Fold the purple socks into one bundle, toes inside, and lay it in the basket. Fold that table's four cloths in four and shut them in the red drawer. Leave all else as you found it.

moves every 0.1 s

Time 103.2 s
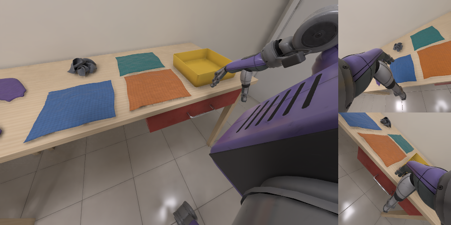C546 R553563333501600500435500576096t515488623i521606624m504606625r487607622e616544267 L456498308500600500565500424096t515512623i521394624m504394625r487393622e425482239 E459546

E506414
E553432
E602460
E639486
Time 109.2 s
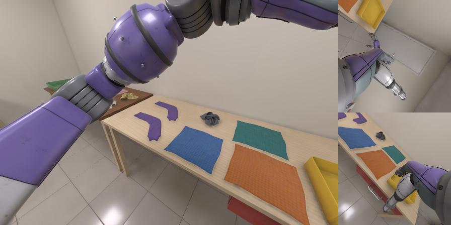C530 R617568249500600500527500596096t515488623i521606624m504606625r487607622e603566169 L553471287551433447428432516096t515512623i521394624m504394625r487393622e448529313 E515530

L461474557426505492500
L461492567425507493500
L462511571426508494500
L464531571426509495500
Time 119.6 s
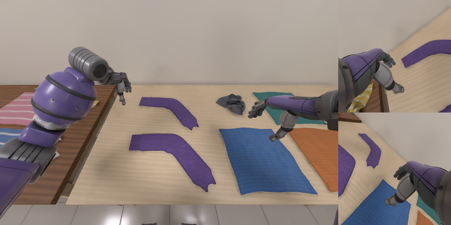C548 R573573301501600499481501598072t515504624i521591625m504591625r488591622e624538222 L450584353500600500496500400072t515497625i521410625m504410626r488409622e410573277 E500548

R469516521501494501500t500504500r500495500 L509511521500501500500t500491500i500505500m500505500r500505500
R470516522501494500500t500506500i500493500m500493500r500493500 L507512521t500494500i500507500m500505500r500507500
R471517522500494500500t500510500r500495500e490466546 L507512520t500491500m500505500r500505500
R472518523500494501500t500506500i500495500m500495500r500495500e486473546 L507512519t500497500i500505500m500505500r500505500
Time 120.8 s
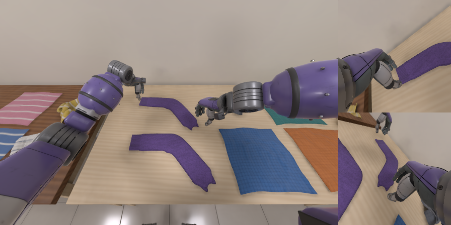C548 R536600330500600499457501590044t515517624i521576625m504577625r488578622e604516275 L460604378500600500493500400043t515482624i521424625m504424625r488422622e427572288 E500548

R477528523501495500500 L505520514
R480527523501495501500 L505520513
R484522519501496501500 L504517510501501500500
R488516514501497500500 L503512507
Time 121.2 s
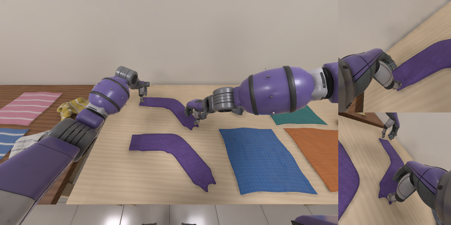C548 R528610339500600499451500587045t515517624i521577625m504577625r488578622e593522286 L462611383500600499492499400045t515483624i521423625m504423625r488422622e433571290 E500548

R494508507 L501506503
R499502502
hold
L500500500
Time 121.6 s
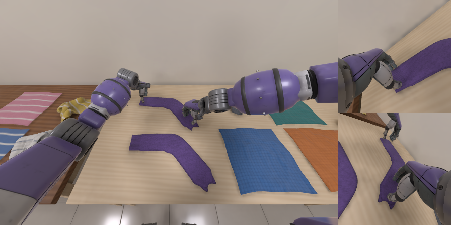C548 R526614342500600500450500586045t515516624i521577625m504577625r488578622e591523288 L462614384500600500491500400045t515483624i521423625m504423625r488422622e434571290 E500548

R500500500
Re507511496
Re510520494
Re512523492 L500500500
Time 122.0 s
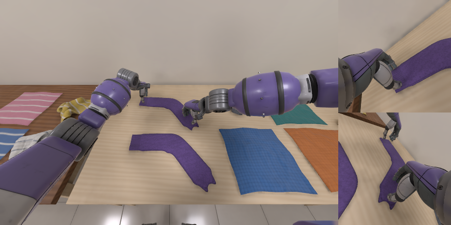C548 R526614341500600500450500586045t515516624i521577625m504577625r488578622e594527286 L462614384500600500491500400045t515483624i521423625m504423625r488422622e434571290 E500548

Re510523492
Re509523492
Re506516494
hold
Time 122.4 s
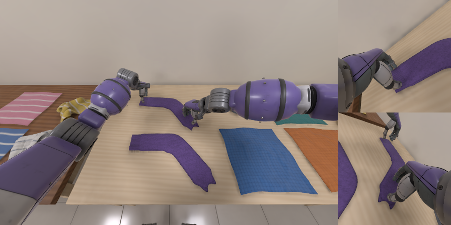C548 R526613341500600500450500586045t515516624i521577625m504577625r488578622e597536283 L462614384500600500491500400045t515483624i521423625m504423625r488422622e434571290 E500548

hold
hold
R505495496e503492498
R510487493e507482495
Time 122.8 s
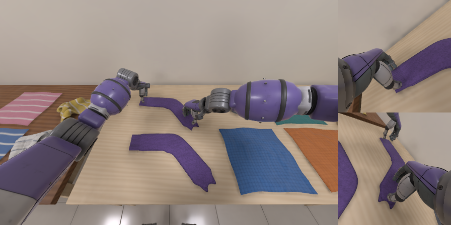C548 R526613341500600500450500586045t515516624i521577625m504577625r488578622e598535283 L462614384500600500491500400045t515483624i521423625m504423625r488422622e434571290 E500548

R517479489e512473490
R520474485e515468485
R523471483499500500500e519468479
R522472483e520476476
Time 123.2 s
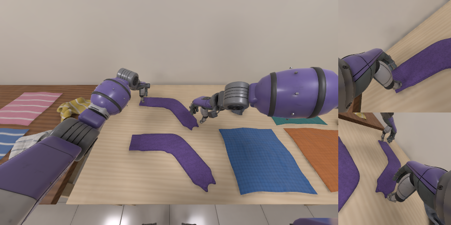C548 R533604336500600501450499586045t515516624i521577625m504577625r488578622e604523276 L462614384500600500491500400045t515483624i521423625m504423625r488422622e434571290 E500548

R518478486e517487479
R513483491e510491483
R507492496
hold
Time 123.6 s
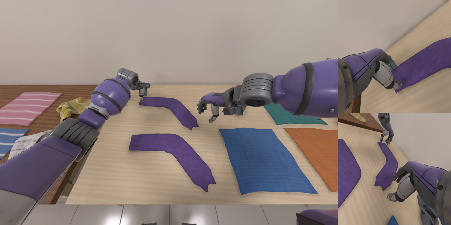C548 R540595331500600500450500586045t515516624i521577625m504577625r488578622e609518269 L462613384500600500491500400045t515483624i521423625m504423625r488422622e434571290 E500548

hold
hold
hold
R502500500500501500500
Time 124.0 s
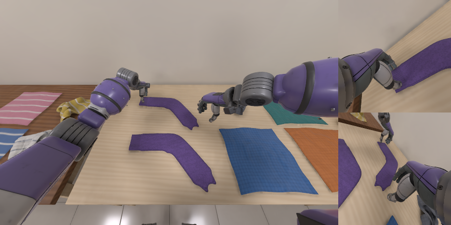C548 R540594331500600500450500586045t515516624i521577625m504577625r488578622e609518269 L462613384500600500491500400045t515483624i521423625m504423625r488422622e434571290 E500548

R506498501500503501500
R512496503501505502500e506497491
R519494505502507504500e508496487
R524491507503509505500e511496482
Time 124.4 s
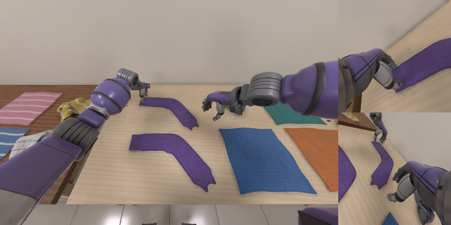C548 R546593333496600502457497590045t515516624i521577625m504577625r488578622e612518266 L462614385500600500491500400045t515483624i521423625m504423625r488422622e434571290 E500548

R530490507503512506500e513496477
R533489505503514508500e514498473
R536486504504516511500e516500467
R537485503505517514500e516505464
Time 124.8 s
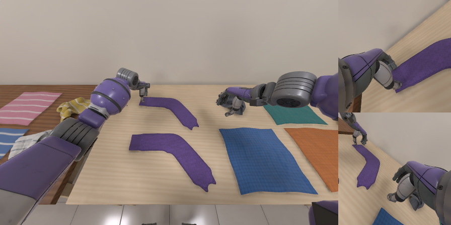C548 R560587335483598510479487597045t515516624i521577625m504577625r488578622e618517254 L462613384500600500491500400045t515483624i521423625m504423625r488422622e434571290 E500548

R536488501505517516500e514510464
R533489499505517519500e513516462
R527490497505516522500e510522461
R520492496505516525500e509530463
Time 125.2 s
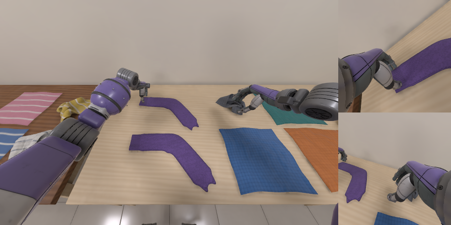C548 R572582334459588524509477597045t515516624i521577625m504577625r488578622e623523237 L462613384500600500491500400045t515483624i521423625m504423625r488422622e434571290 E500548

R511495496505514527500e505537468
R503498497506511529500e501543473 Le500501499
R495500500506509528500e497549478
R486503504505506522500e492552489
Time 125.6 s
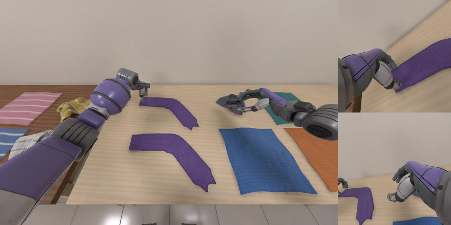C548 R571580334433563539534478592045t515516624i521577625m504577625r488578622e624541226 L462613384500600500491500400045t515483624i521423625m504423625r488422622e434571290 E500548

R482512508503504514500e486557498
R479519513501502504500e482555507
R475526515498499494500e478552516
R471531516496495484500e474547524
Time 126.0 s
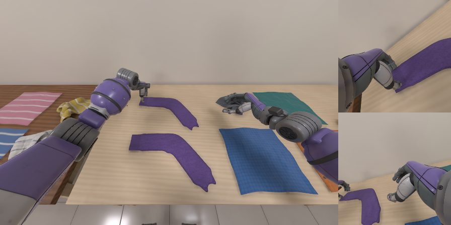C548 R563587339431560541536479591045t515516624i521577625m504577625r488578622e617564228 L462613384500600500491500400045t515483624i521423625m504423625r488422622e434571290 E500548

R467531514494491477500e471541531
R464527511493487474500e470533535
R463522507493484474500e470526537
R462515504494481475500e470519538
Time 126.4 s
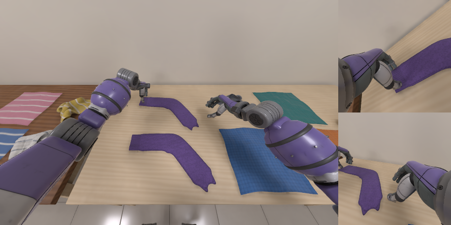C548 R549601344451584523511480597045t515516624i521577625m504577625r488578622e604579243 L462613384500600500491500400045t515483624i521423625m504423625r488422622e434571290 E500548

R463508501495480476500e471513537
R465503500496479478500e471508536
R468499498497480480500e473504533
R473496497497481482500e476501529
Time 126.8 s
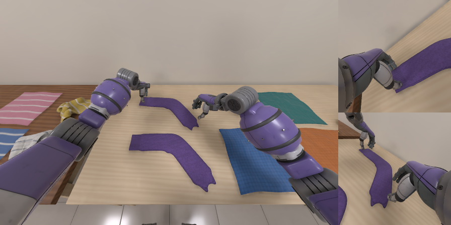C548 R533603343480598505472490596045t515516624i521577625m504577625r488578622e592583258 L462613384500600500491500400045t515483624i521423625m504423625r488422622e434571290 E500548

R477494496498483484500e478499526
R481493497499486488500e482498521
R485493497499488490500e485497517
R490495498499491493500e490497512
